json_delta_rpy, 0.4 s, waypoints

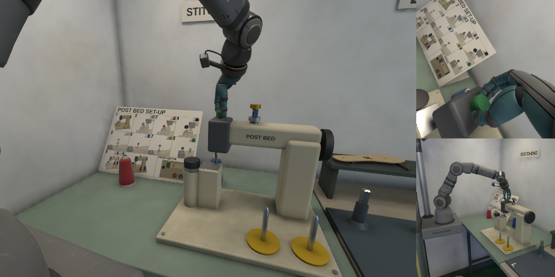R 555 -79 296, 0 0 -100, 89 46 0, 27, tips 13 19 104, 20 58 105, 6 58 105. Base. Camera 33 -222 367, 91 32 -27, 34 -94 2

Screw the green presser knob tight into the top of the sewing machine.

{"arm": {"position": {"x": 0.3, "y": 0.4, "z": -0.2}, "grip": 0.08, "thumb": {"thumb_x": 3.0, "thumb_y": 27.6, "thumb_z": -9.7}, "index": {"index_x": -1.9, "index_y": -15.0, "index_z": -4.7}, "middle": {"middle_x": -0.6, "middle_y": -14.0, "middle_z": -5.7}}, "base": {"forward": -0.1, "left": 0.1, "turn_left": 0.0}}
